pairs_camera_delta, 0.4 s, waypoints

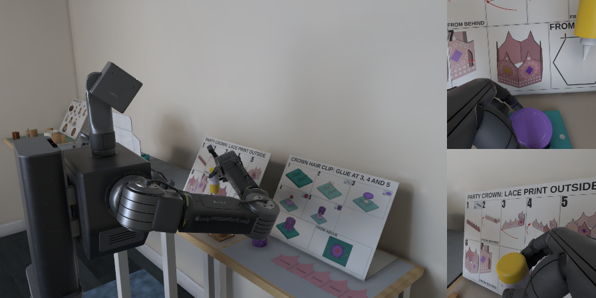R -31 96 1452, -59 46 67, 66 -21 72, 30, tips 13 17 104, 17 60 106, 3 60 105, -11 55 102, -23 56 92. L -120 246 1524, 51 85 -11, -54 22 -81, 34, tips 13 -7 104, 13 -71 105, 5 -37 58, -8 -35 52, -18 -34 47. Base. Camera 662, -2 -97 -26

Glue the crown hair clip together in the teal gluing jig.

R: position x=+0 y=+0 z=+0 grip=-15 thumb thumb_x=+1 thumb_y=+11 thumb_z=-2 index index_x=+0 index_y=-7 index_z=-2 middle middle_x=+0 middle_y=-3 middle_z=-1 ring ring_x=+0 ring_y=-1 ring_z=-1 little little_x=+0 little_y=+0 little_z=+0 | L: position x=-1 y=+8 z=+3 rotation rx=-1.1 ry=+0.1 rz=+0.1 grip=-15 thumb thumb_x=+0 thumb_y=-4 thumb_z=+0 index index_x=-1 index_y=+3 index_z=+0 middle middle_x=+0 middle_y=+0 middle_z=+1 ring ring_x=+0 ring_y=+0 ring_z=+0 little little_x=+0 little_y=+0 little_z=+0 | base forward=+0 left=+0 turn_left=+0.0
